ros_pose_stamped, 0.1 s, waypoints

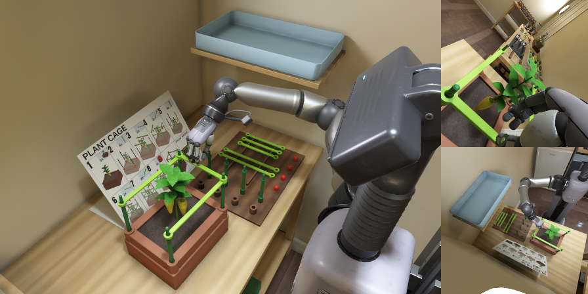R 485 -167 1030, 3 10 -99, 19 98 11, 14, tips 12 26 104, 21 53 105, 5 53 105, -8 30 55. Base. Camera 87 392 1657, 39 -65 -65, -85 -52 1
pose: {position: {x: 0.4847, y: -0.1675, z: 1.0298}, orientation: {x: 0.099, y: 0.994, z: 0.052, w: 0.012}}
gripper: {position: 0.0144}
thumb: {thumb_x: 0.0123, thumb_y: 0.0258, thumb_z: 0.1040}
index: {index_x: 0.0205, index_y: 0.0528, index_z: 0.1053}
middle: {middle_x: 0.0051, middle_y: 0.0529, middle_z: 0.1054}
ring: {ring_x: -0.0082, ring_y: 0.0301, ring_z: 0.0547}
base: {forward: 0.0000, left: 0.0000, turn_left: 0.000}

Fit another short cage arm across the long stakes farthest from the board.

pose: {position: {x: 0.4799, y: -0.1623, z: 1.1100}, orientation: {x: 0.263, y: 0.964, z: 0.043, w: 0.019}}
gripper: {position: 0.0142}
thumb: {thumb_x: 0.0122, thumb_y: 0.0260, thumb_z: 0.1041}
index: {index_x: 0.0205, index_y: 0.0531, index_z: 0.1053}
middle: {middle_x: 0.0051, middle_y: 0.0527, middle_z: 0.1054}
ring: {ring_x: -0.0082, ring_y: 0.0329, ring_z: 0.0558}
base: {forward: -0.0002, left: 0.0000, turn_left: 0.000}
